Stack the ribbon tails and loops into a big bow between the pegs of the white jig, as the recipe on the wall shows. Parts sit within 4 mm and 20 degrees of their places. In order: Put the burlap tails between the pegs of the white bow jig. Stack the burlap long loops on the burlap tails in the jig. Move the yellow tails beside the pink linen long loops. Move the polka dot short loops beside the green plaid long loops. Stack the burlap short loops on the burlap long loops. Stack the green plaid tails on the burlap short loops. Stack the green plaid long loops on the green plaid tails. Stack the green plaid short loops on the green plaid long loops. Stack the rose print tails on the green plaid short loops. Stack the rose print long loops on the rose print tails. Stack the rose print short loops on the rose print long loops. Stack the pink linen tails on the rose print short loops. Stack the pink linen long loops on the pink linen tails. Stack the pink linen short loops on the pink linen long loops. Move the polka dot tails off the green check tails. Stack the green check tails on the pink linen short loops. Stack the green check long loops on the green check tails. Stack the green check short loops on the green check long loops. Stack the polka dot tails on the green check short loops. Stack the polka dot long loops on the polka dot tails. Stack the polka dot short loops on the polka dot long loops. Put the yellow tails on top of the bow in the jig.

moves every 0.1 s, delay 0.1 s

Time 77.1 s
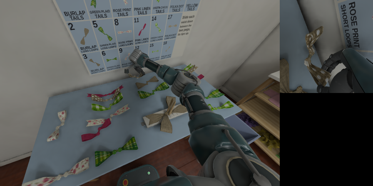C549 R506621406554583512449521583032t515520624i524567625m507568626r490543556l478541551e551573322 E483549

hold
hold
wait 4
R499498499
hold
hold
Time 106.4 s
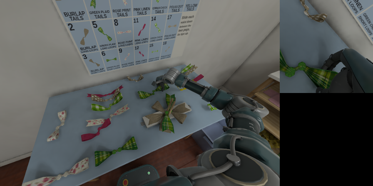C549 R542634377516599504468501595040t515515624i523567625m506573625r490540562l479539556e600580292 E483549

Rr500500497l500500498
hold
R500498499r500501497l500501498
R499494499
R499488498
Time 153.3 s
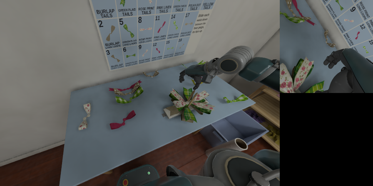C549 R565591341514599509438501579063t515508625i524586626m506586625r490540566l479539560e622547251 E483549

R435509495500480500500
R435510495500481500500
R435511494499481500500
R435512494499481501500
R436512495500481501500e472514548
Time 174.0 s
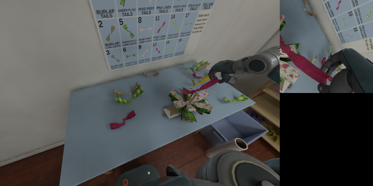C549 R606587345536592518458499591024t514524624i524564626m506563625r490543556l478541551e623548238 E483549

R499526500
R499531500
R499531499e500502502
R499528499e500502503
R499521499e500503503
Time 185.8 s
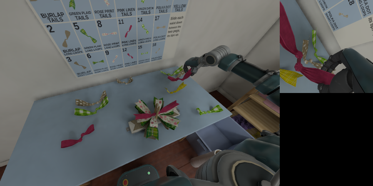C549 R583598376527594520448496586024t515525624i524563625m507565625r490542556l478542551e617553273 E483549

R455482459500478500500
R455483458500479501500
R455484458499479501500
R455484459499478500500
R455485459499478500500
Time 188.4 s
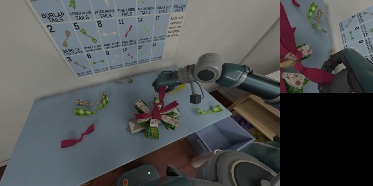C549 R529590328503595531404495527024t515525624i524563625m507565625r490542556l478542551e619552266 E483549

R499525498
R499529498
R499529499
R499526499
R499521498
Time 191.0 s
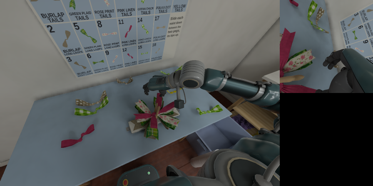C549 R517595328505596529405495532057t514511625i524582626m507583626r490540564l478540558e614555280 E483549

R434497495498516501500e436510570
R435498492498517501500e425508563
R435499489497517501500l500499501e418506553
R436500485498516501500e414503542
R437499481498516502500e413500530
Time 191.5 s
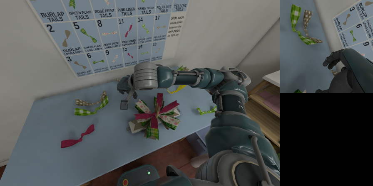C549 R484594325513597522418498557057t514511625i524582626m507583626r490540566l479540559e578561315 E483549

R440500475498516502500e415500520
R442499470498516502500e414489510
R444500465498516502500e419471503
R447502461498516502500e424457494
R450508460498516502500e428454485
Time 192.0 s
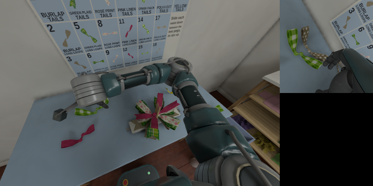C549 R454594313516598515438498579057t514511625i524582626m507583626r490540566l479539560e534555325 E483549

R455518463498516502500e432476479
R466535473499514502500e448508482
R479549483499510502500
R492549492499506501500
R498540497499503501500e498546498
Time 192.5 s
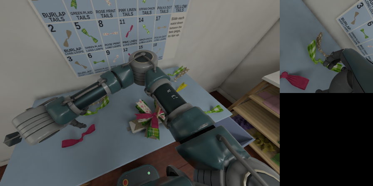C549 R434607298517598509461498592057t514511625i524582626m507583626r490540566l479539560e504549318 E483549

R501529499e505548499
R502520500500501501500e505536498
R500509500e504519499
Re501507499
hold
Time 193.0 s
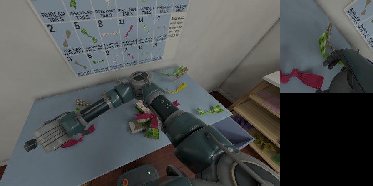C549 R434622297516598508464499593057t514511625i524582626m507583626r490540566l479539560e503568316 E483549

hold
hold
hold
R501500499
hold
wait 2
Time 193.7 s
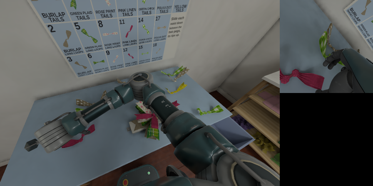C549 R434622297516598508464499593057t514511625i524582626m507583626r490540566l479539560e503568316 E483549

R502509498500503500500t501505500i500496500m500495500
R503518497500506500500e499520495
R502521497500505500500i500495500m500495500e500528493
R501518498500503500500t500504500i500494500m500494500e501522494
R501512499t500504500i500494500m500494500e502515496
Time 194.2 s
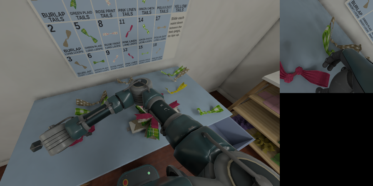C549 R435629296517598507469499595047t515515625i524577626m507577626r490540566l479539560e503574314 E483549

R500506499t500504500i500493500m500494500e501510497
R500502499t500504500i500493500m500494500e501505499
Rt500505500i500493500m500494500e501502500
Rt500505500i500493500m500494500
R500500499t500505500i500493500m500494500
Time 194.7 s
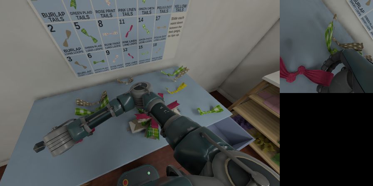C549 R435631296517598506470499595030t515522625i524566626m507567626r490540566l479539560e504579313 E483549

Rt500501499i500493499m500497499
Rt500508498i499496498m500497498
Rt501520495i498492497m499493497r500500498l501501498
Rt503530491i498488496m499489496r500500497
Rt503530490i498486495m499487495l501500497
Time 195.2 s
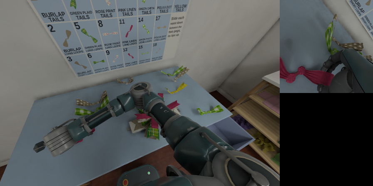C549 R435631296517598506470499595025t515524624i524563626m506565625r490540565l479539559e504579313 E483549

Rt503529490i498484494m500486494r500500497l500500497
Rr500500497
Rm499486494r500500497l500500498
R500499499r500500497l500501498
R500495499
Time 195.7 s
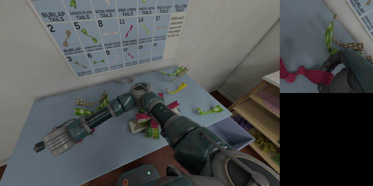C549 R435631296517598506470499595024t515525624i525563626m507565625r490540560l479540555e504579313 E483549

R501489499r500501497l500501498
R503481500
R508475502500499500500l500501498
R521472507500494500500r499501499e522478516
R534474512500487499500e540471523
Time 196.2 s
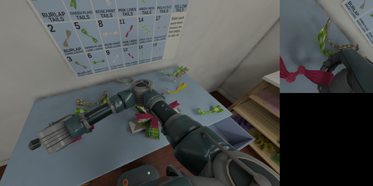C549 R437623297516598507468499595024t515525624i525563626m506565625r490541557l478541552e505576315 E483549

R541475514500479500500e557472524
R540477513500472500500t504529490r500502499e566476519
R538479511501469500500e572478513
R535480510501468500500
R534481511500468500500
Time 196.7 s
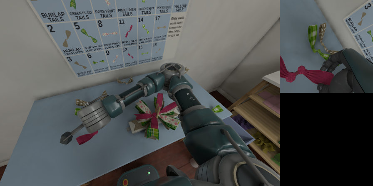C549 R455612303512598512435499576024t515525624i525563626m506565625r490543556l478542551e534563325 E483549

R533481512500468499500
R534482511500468499500
R534481511500468500500
R534482511500468500500
R533481512500468500500
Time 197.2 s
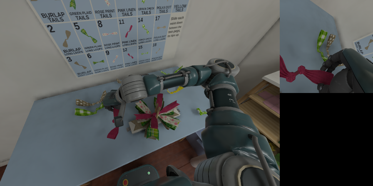C549 R474601310502599516402499522024t516525624i525563626m506565625r490543556l478542551e573555318 E483549

R533482513500468500500
R533481513500468500500
R534482513500467500500
R534482513500467500500
R537482513499467500500
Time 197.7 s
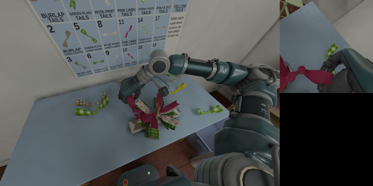C549 R492591317491598515406497466024t516525624i525563626m506565625r490543556l478542551e595552304 E483549

R540481514499469500500
R539484513500476499500
R534490511500485499500
R522501506500492498500
R510509502e504500497
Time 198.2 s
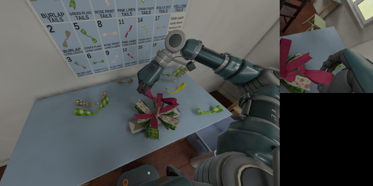C549 R509583323484598510427495432024t516525624i525563626m506565625r490543556l478542551e600553299 E483549

R501509500e501499499
Re501500500
hold
hold
hold
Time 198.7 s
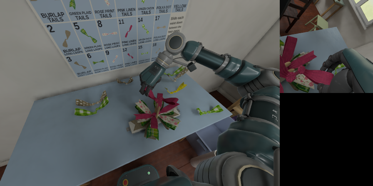C549 R512586324485598509429496430024t516525624i525563626m506565625r490543556l478542551e600553299 E483549

hold
hold
R499500498
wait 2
Ri496483494
hold
R499500497
R498501494
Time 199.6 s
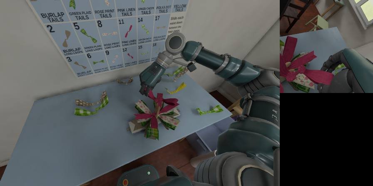C549 R512586324485598509429496430024t516525624i524563626m506564625r490543556l478542551e600553299 E483549

R498501490500499499500
R498502488501499498500
R498503489501499498500
R498504492
R499508495
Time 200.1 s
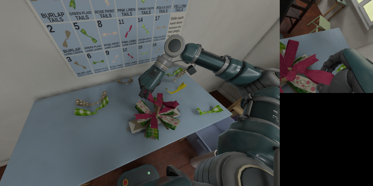C549 R511587320487599510430498429024t516525624i524563626m506564625r490543556l478542551e601553298 E483549

R499512497
R499515499
R499517499
R499521499
R499526498e501504498
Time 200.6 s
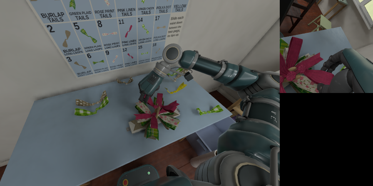C549 R511595319487599510430498429024t516525624i524563626m506564625r490543556l478542551e602555297 E483549

R500527498
R500526498
R499522498
R499517499
R499511499
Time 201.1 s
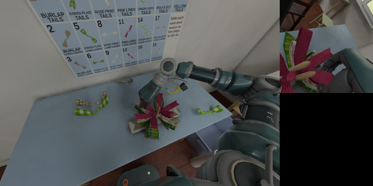C549 R511608319487599510430498429024t516524624i524563626m506564625r490543556l478542551e602558297 E483549

R499507499t502529491
hold
R499501499
hold
hold
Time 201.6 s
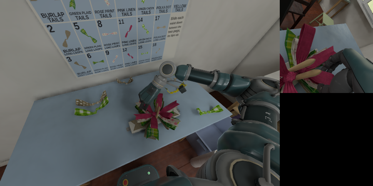C549 R511611319488599510430498429024t515524624i523563626m506564625r490543556l478542551e602559297 E483549

hold
Rt501515496i499492497m500494497
R499500499t500500499i500499500m500499500
R499501499t500499500i500501500m500501500
Rt500499500i500502500m500502500
R500498498t500499500i500502500m500502500
R500496498t500498500i500503500m500503500
R500492499t500494500i500510500m500508500r500498503l500499501
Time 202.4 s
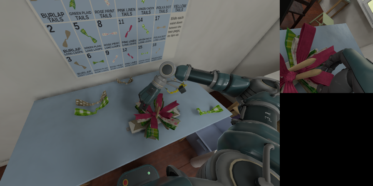C549 R511611319487599510430498429029t515521624i524565626m506566625r490543556l478542551e602560296 E483549

R500489501t500490500i500514500m500513500r500499503l501498505
R506483506t500487500i500517500m500516500r500498506l500499504
R513477513t500490500i500513500m500513500l500499503
R521472522501504501500m500508500l500500502
R527470529502509502500r500500502
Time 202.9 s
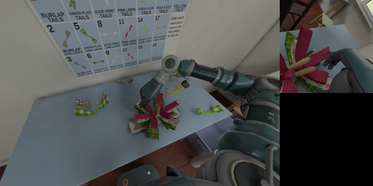C549 R514604322487599510430498429061t515508624i524584626m506584625r490541562l478540555e603558296 E483549

R533472534504516503500r500500502l501500502
R535475537506522504500r500500502
R537483538507527504500r500500502l500500502
R536491538508530504500
R536500538509531503500r500499501l500500501
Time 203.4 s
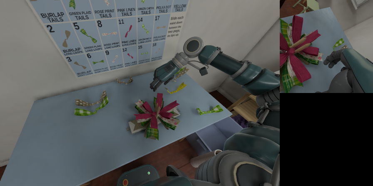C549 R531591341487597522411498454066t515506624i524587626m506587625r490541565l478540558e610554286 E483549

R535504538510531502500r500499501
R534508539511531501500
R533512538511531500500
R533515538510531499500
R532517537510531498500
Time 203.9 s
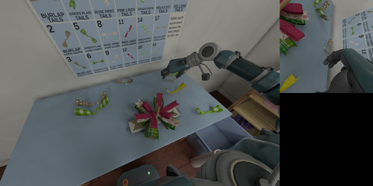C549 R551593362502591542400498509066t515506624i524587626m506587625r490540566l478540559e616554275 E483549

R531517538510531496500
R531517538510531495500
R531516539509531495500e492504518
R531515540508531494500e488505524
R531512542508531492500e483507530
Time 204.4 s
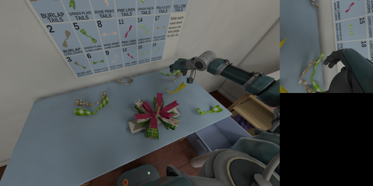C549 R570603383534582545420500560066t515506624i524587626m506587625r490540566l478540559e615556278 E483549

R532511543507530492500
R535508545506526492500
R537505545504521493500
R533503539503514495500
R526503530502507497500
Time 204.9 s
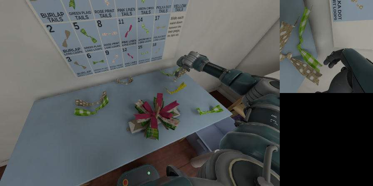C549 R591607405563572529458500591066t515506624i524587626m506587625r490540566l478540559e603560295 E483549

R516505519
R508506511
R502504504500500500500
hold
hold
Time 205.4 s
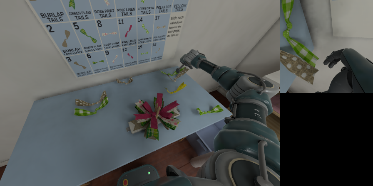C549 R600610415566570526464500593066t515506624i524587626m506587625r490540566l478540559e597562301 E483549

hold
R499499499
R499501499t500503500i500499500m500497500
R499509499t500505500i500497500m500495500
R499517499m500495500
R499520499t500505500i500497500m500495500
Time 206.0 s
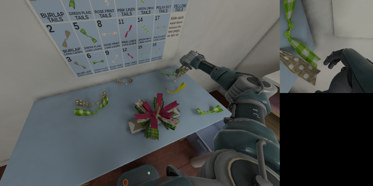C549 R600612415566570526464500593060t515509624i524585626m506584625r490540566l478540559e596562301 E483549

R499518499t500504500i500497500m500495500
R499511499t500504500i500496500m500495500
R500505498t500504500m500495500
Rt499504500i500496500m500495500
Rt499504500i500495500m500495500
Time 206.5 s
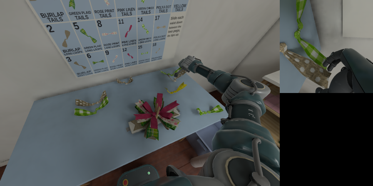C549 R600619415566570526464500593048t516515624i524580626m506576625r490540566l478540559e595565302 E483549

Rt500504500i500494500m500495500
Rt500504500i500494500m500495500
Rt500499500i500493500m500499500
Ri500493500
Rt500502499i500498499m500498499
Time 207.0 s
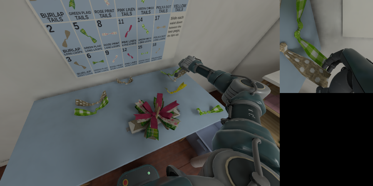C549 R600619415566570526464500593040t515517625i524573626m506572626r490540566l478540559e595565302 E483549

Rt501510499i500498499m500496499r500500499
Rt501516498i499496499m500493498r500500497l501500498
Rt501517498i499493499m500492498
Rt501515497i499492498r500500497l501501497
Rt501515497i499491498m500491497r500500497
Rr500500497l500500498
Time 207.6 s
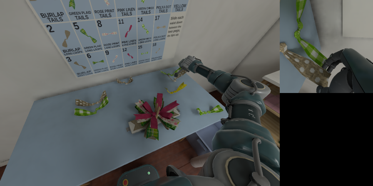C549 R600619415566570526464500593037t515519624i524571626m506571625r490540562l479540556e595565302 E483549

Rt501516497i499492498r500500497l500500498
hold
Rr500501497l500501498
hold
R499498498
Ri499493499r500501499l500501498
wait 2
R499494499t501521496i499490498m499490497r499501499e499494501
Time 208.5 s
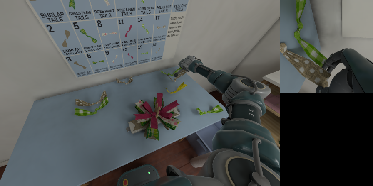C549 R600619415566570526464500593037t515518624i523571626m506570625r490541557l478542551e595565302 E483549

R498487498t502522495e500493501
R492480494r500501499
R485479488r500501499
R471483481500500499500
R461489475
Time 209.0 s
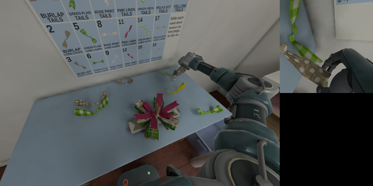C549 R595612413566570526464500593037t515519624i523571626m506570625r490543556l478542551e597562301 E483549

R460495475499501499500
R466500478499501499500
R476506484
R486509490
R494506496
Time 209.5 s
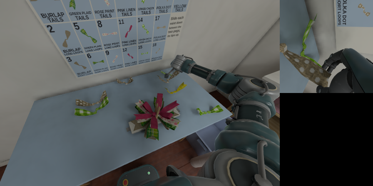C549 R579612403568569525464501593037t515519624i523571626m506570625r490543556l478542551e599563299 E483549

hold
hold
hold
R500504499500500501500t501521495
R501509499499500502500
R501512499
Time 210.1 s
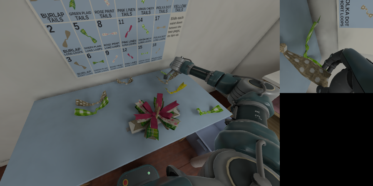C549 R578613402567570525464501593037t515519624i523571626m506570625r490543556l478542551e598563299 E483549

R501510499500500501500e499501501
R500507499e499500501
R499504499e499500501
hold
hold
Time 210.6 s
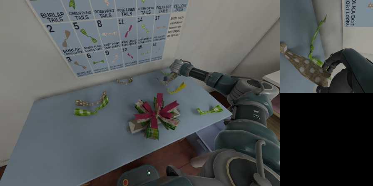C549 R578619402566571524464501593037t515519624i523571626m506570625r490543556l478542551e598564300 E483549

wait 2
Rt500511498i500495499m500494498
R500500499t500501500i500499500m500499500
Rt500499500i500501500m500501500
Rt500499500i500502500m500502500
R499498498t500499500i500503500m500502500
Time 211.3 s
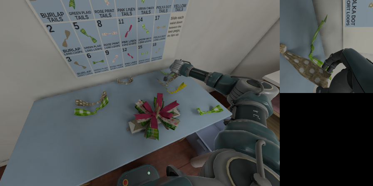C549 R579619402566571524464501593039t515517624i524571626m506571625r490543556l478542551e598564300 E483549

R499496498t500498500i500503500m500503500
R499493498t500493500i500509500m500509500r500499504l501498502
R499490499t500489500i500513500m500513500l500499503
R501485504t500493500r500498507l501498506
R504481510l500499504
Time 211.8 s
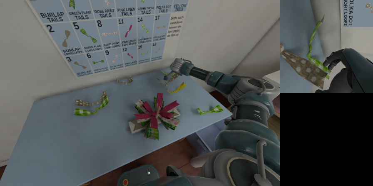C549 R579616403566571525464501593060t515508625i524584626m506583626r490542559l478541553e598563300 E483549

R510483520499500503500i500501500r500500503
R515489529498500506500r500500502l500500502
R519498536498500509500r500500502
R519507538497499510500r500500502
R516514530498499508500l501500501
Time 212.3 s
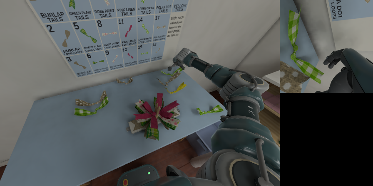C549 R586611417559578522465500594064t515507624i524587626m506586625r490541565l478540558e593562305 E483549

R510517520499500505500r500500501
R505516509500500502500
R502512503
R500506499
R500502498
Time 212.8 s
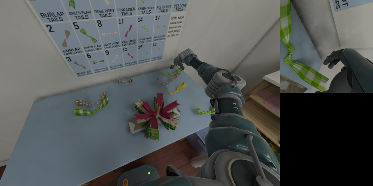C549 R590619425554582521464500593064t515507624i524587626m506586625r490541566l479540559e582565312 E483549

R499499498
hold
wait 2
R498508498t500505500i500497500m500495500
R498517498
R498521498500501500500m500495500
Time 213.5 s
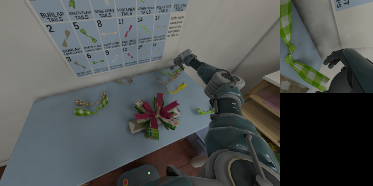C549 R590619425554582521464499593064t515507624i524587626m506586625r490541566l479540559e582566312 E483549

R499517497t500504500i500497500m501495500
R499511497t500504500i500497500m501495500
R500505497t500504500i500497500m500495500
Rt500504500i500496500m500495500
R498499498t500504500i500495500m500495500
